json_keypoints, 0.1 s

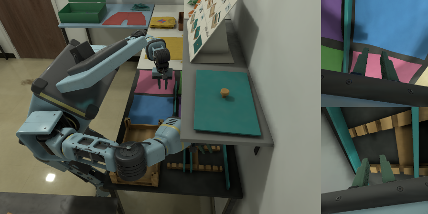R 672 -97 62, 40 0 -92, -92 -1 -40, 23. L 416 293 99, 0 1 -100, -100 -5 0, 26. Base. Camera 563 -700 910, -12 71 -70, 99 14 -3
{"right": {"points": [623.6, -97.4, 171.6, 691.2, -97.2, 70.1, 651.9, -97.5, 53.0]}, "left": {"points": [416.0, 292.1, 218.9, 393.0, 292.3, 98.9, 438.8, 294.5, 98.9]}, "base": [0.0, 0.0, 0.000]}

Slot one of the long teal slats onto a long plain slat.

{"right": {"points": [652.2, -97.5, 167.7, 720.3, -97.3, 66.6, 681.1, -97.5, 49.2]}, "left": {"points": [416.1, 292.3, 218.8, 393.0, 292.3, 98.8, 438.8, 294.6, 98.8]}}
